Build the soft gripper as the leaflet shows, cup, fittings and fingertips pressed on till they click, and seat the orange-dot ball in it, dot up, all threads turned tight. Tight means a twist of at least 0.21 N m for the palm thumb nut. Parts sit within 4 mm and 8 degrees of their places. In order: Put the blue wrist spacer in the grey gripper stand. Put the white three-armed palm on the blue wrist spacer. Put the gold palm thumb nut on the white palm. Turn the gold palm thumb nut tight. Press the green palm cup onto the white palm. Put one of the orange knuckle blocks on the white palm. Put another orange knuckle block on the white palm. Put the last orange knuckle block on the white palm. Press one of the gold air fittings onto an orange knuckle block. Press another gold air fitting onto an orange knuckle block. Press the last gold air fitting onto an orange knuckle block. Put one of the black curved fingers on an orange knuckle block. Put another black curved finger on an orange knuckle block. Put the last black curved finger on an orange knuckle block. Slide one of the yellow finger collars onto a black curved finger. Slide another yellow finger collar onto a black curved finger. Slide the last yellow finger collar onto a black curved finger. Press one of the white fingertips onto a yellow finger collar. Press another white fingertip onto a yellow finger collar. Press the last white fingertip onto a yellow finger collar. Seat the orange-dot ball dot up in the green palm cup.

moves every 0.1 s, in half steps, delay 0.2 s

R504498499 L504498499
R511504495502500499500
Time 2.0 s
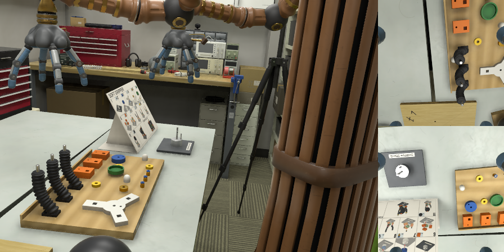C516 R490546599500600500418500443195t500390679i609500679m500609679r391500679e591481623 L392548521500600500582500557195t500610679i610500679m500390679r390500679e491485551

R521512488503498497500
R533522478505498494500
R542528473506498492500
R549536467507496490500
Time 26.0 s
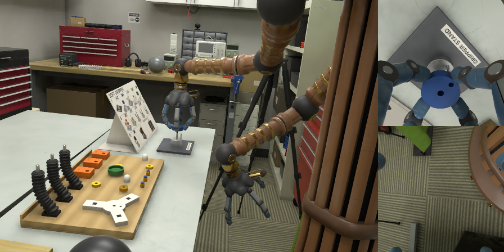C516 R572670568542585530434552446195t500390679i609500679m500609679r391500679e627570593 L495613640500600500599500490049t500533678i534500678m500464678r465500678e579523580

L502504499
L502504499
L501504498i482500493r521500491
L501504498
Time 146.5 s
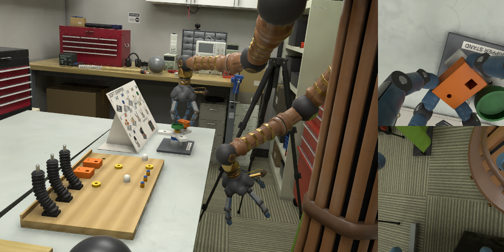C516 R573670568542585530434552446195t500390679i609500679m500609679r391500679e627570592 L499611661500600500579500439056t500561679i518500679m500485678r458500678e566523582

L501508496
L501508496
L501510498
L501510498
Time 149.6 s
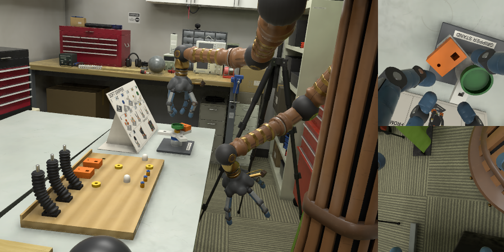C516 R573670568542585530434552446195t500390679i609500679m500609679r391500679e627570592 L495599656500600501582500442072t500569679i524500679m500478678r450500678e570520583

L430492414498488501500e471510500
L428496415498488501500e468512497
L430496416498488501500e462510498
L430498416498488501500e460510497
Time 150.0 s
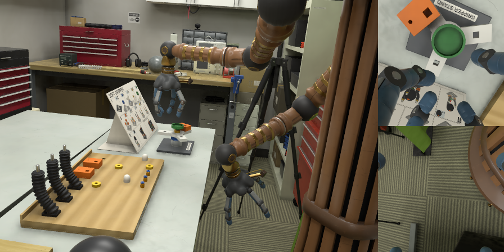C516 R572670568542585530434552446195t500390679i609500679m500609679r391500679e627570593 L477595637500600501587500451072t500569679i525500679m500478679r450500679e568521583

L430498416500488500500e455512496
L430500416500488500500e451512495
L430504416498488501500e449510496
L433508417498488501500e444510493
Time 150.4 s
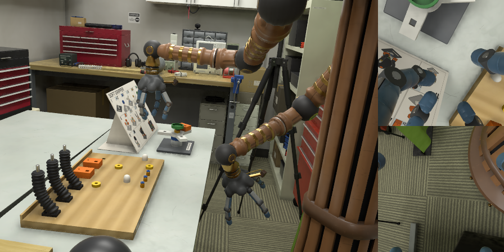C516 R572670568542585530434552446195t500390679i609500679m500609679r391500679e627570592 L462594618500600501591500459072t500569679i525500679m500478679r450500679e561523582

L433510417498486501500e443512489
L433514417498488501500e440510488
L433516417500488500500e438510487
L433518419501488502500e435512485
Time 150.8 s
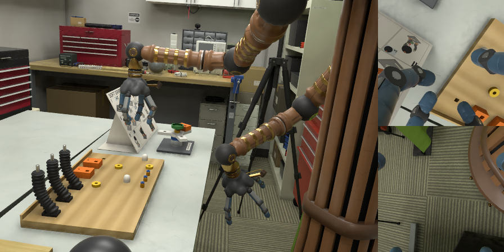C516 R572670568542585530434552446195t500390679i609500679m500609679r391500679e627569592 L448596602500600500594500467072t500569679i525500679m500478679r450500679e550525580

L433520419501488502500e434512481
L433520419501488502500e431510478
L433522419499488502500e430510474
L436526423498488501500e432512472
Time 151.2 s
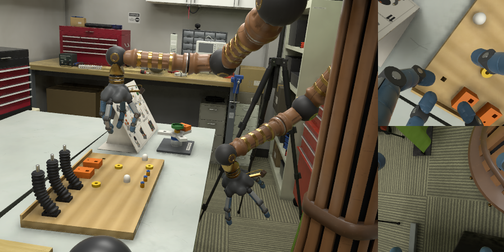C516 R572670568542585530434552446195t500390679i609500679m500609679r391500679e627570593 L432601584501600501597500476072t500569679i525500679m500478679r450500679e536528577

L440530428500488500500e433512469
L448536436501490502500e443512469
L460540449501490502500
L476542467501492502500
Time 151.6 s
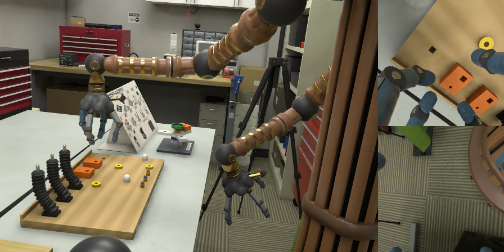C516 R572670568542585530434552446195t500390679i609500679m500609679r391500679e627570593 L416608566501600500599499486072t500569679i525500679m500478679r450500679e521530571

L488542481501494502500
L498534492
L502526499
L502512499
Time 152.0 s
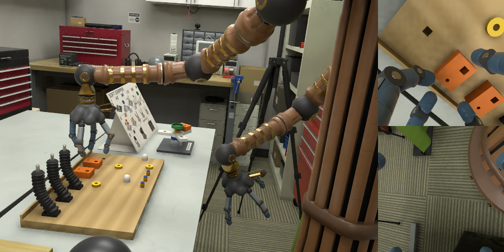C516 R572670568542585530434552446195t500390679i609500679m500609679r391500679e627570593 L410618559501600500600499492072t500569679i525500679m500478679r450500679e513533565

hold
hold
L504498499
hold
hold
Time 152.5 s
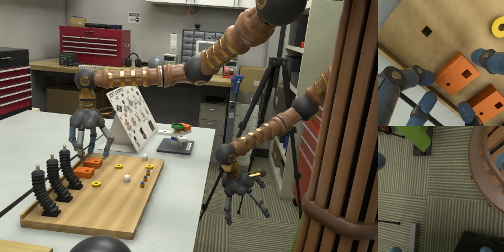C516 R572670568542585530434552446195t500390679i609500679m500609679r391500679e627570593 L410621559501600500600499492072t500569679i525500679m500478679r450500679e513535564

L502512499
L502526499499500502500
L504530499
L504524499e494504493
